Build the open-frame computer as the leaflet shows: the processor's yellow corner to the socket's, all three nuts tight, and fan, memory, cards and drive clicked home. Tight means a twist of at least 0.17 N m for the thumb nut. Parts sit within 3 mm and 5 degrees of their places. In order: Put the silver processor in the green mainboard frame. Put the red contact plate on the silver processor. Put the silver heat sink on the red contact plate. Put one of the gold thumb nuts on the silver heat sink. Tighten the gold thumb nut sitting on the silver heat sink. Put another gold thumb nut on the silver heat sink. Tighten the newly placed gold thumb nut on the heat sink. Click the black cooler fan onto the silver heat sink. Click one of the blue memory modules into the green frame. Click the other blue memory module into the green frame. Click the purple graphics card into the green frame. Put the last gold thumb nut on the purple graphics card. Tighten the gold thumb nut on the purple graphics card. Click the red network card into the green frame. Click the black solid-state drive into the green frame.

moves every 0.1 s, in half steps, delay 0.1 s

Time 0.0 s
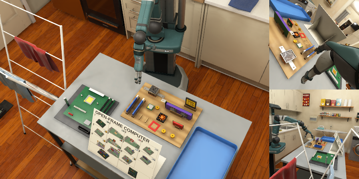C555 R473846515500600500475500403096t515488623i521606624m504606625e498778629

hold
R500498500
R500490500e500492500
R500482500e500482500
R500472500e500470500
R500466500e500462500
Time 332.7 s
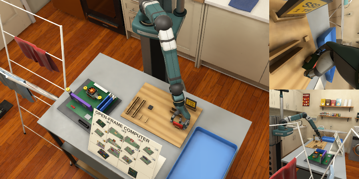C555 R526877442455582464583523449045t515504624i515587625m507543575e509761532

Rt500509500i501492500m500500499
Rt501526498i502477498m500500497
Rt502541493i504463493m500500497
Rt502544491i504460491m500500497
Rt502546489i505459489m500500497
Rm500500497
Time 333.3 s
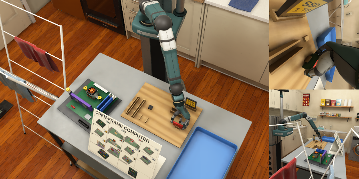C555 R526877442455582463583523449041t516507624i513583625m507544572e509761532

Rt502545489m500500497
Rm500500497
R498500500502500500500
R496500497506502501500m500500497
R494500497508502501500
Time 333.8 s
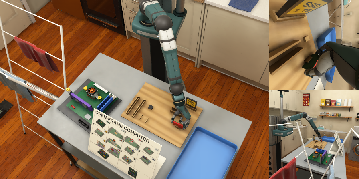C555 R526877442456582464583523449041t516508624i513584625m507544568e510761532

R495500495510502502500t501545488i507459489m500500497
R495500495512502502500
R492500497512502502500m500500497
R492502497512502502500
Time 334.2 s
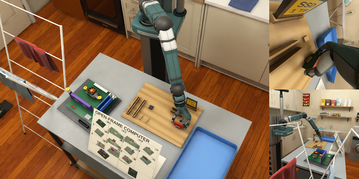C555 R527876442455584469582525449041t516508624i514584625m507544565e510762532

R491502496511502504500
R491502496513500504500
R489502496513500504500
R489502496513502504500
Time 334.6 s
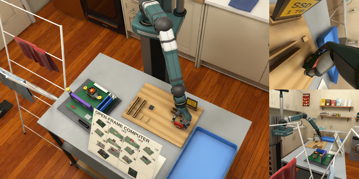C555 R527876442455585474582528449042t517507624i514584625m507544563e510764531

R487504496515502505500
R485504493515502505500t499545489m500501500
R483504493515500505500
R485506495515502505500
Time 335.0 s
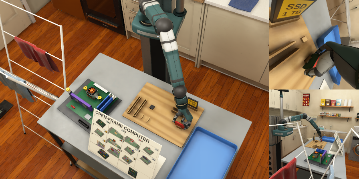C555 R528876442454587481580532450041t516508624i515584625m507545563e511766531

R487506496513502504500
R487508496513502504500
R487508496513502504500
R487508496515502505500
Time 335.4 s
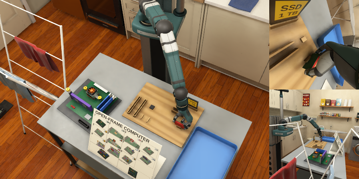C555 R528876442453587487579536451041t514509624i515584625m507545563e511769530

R487508496515502505500
R485508495513502504500
R484508497514504502500
R484508497514504503500t507540490i503460489
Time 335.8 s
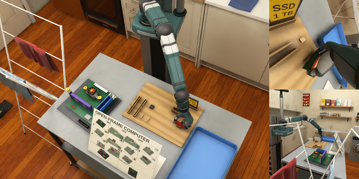C555 R528876441452587494578540452037t510512624i516583625m507545563e511773529

R484506497514502503500
R484506497514502503500t508541489
R485506495514504503500
R485506495514504503500
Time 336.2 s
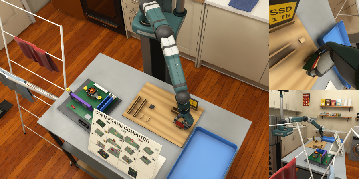C555 R529875441451587502577544453037t510511624i515582625m507545563e511778528

R485508495512504502500
R486508497510504502500t510541490
R490508498508504501500
Rt510528495i503470494
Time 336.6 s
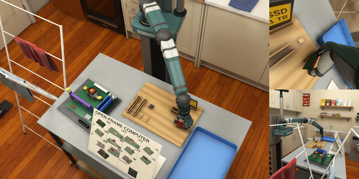C555 R528875441450586508575548455032t508516623i515581625m507545563e511784527

R492508501t503509499i501490499
Rt500498500i500501500
Rt499496500i499503500
Rt500495500i499505500
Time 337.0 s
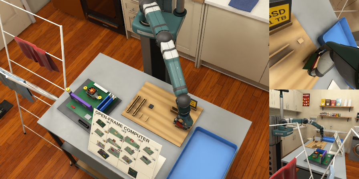C555 R527875441450586509575548455037t507512622i516584625m507545563e511785527

Rt504482501i499516500m500498504
Rt507478501i500516500m500497506
Rt506486501i500511500m499500508
Rt504497500i501511498m499500507
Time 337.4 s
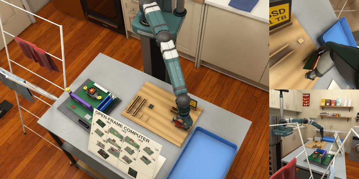C555 R527875441450586509575548454058t512493624i515591627m507542567e511784527

Ri501513497m500501507
R498506500t501502500i501515496m500501508
R498490500i501517495m500501502
R498474500i501518495m500500499
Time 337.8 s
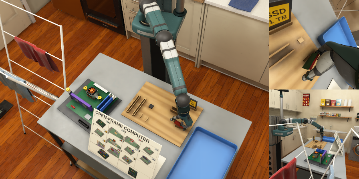C555 R527875441450586509575548454059t515494624i515592627m506544577e511783527

R500464498496500499500i500510496
R500466500492498499500i499499500
R502478500486498497500i499494502m500500499
R504490501484496497500i500494502
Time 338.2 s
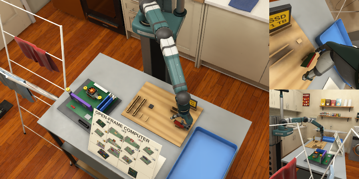C555 R527869441450587505575546453064t515495624i515604624m506543575e510775528

R504494501482496497500
R504494501482496497500
R506494501482498497500
R506496501482498497500
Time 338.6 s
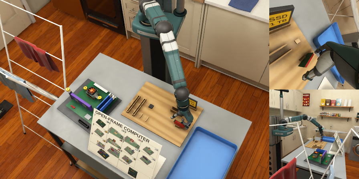C555 R528868440452588493578538450062t515494624i515599626m506544574e510766531

R506496501482498497500
R504496501480496496500
R504496501480496496500
R504496501482496497500
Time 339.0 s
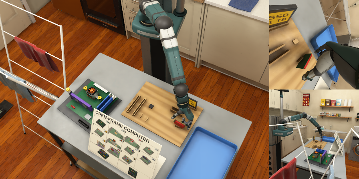C555 R529867440455587481580529447062t515494624i515599626m506544574e510760533

R506496499482498497500
R506498501482498497500
R504496501482498497500
R504496501482496497500
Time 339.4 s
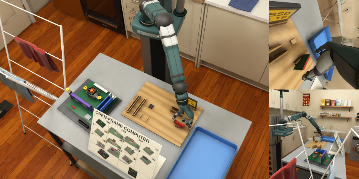C555 R530866439458585469581521445062t515494624i515599626m506544574e510757534

R504498501482496497500
R504498501482498497500
R504496501480498496500
R504496501480498496500
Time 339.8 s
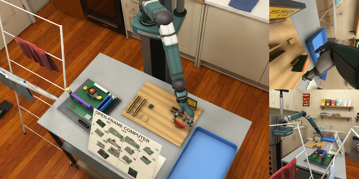C555 R531865439460581456583510445062t515494624i515599626m506544574e510755535

R504496501482498497500
R504498501482498497500
R504498499482496499500
R504498501482496499500
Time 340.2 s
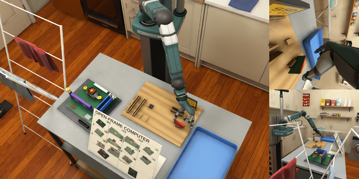C555 R532864438463576446584502445062t515494624i515599626m506544574e511755536

R506498501482498497500
R506498501480498496500
R504498499482498497500
R504498499484498497500
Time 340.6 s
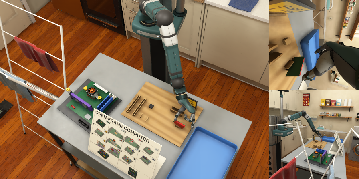C555 R533864438465569436585494447062t515494624i515599626m506544574e512756535

R502498500490498498500
hold
R500500500498500500500
hold
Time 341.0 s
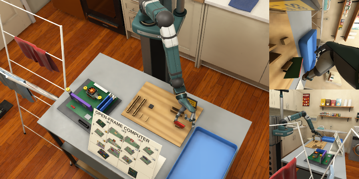C555 R534863438466565432585490448062t515494624i515599626m506544574e512756535

R500500500
hold
R502500498505502497500
R507500497507504495500
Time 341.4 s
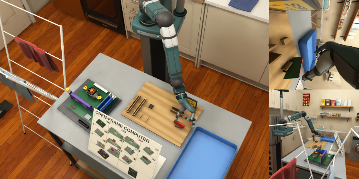C555 R534863438467567433584489447062t515494624i515599626m506544574e512756535

R509500496509504494500
R507502495509504496500
R505506497507502495500
R502510500505502497500
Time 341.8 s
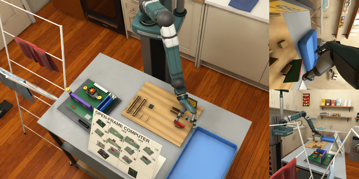C555 R535864437467571437583490445062t515494624i515599626m506544574e512757535

R497516504
R495518505
R491518506500500502500
R488518508498500502500t502500501
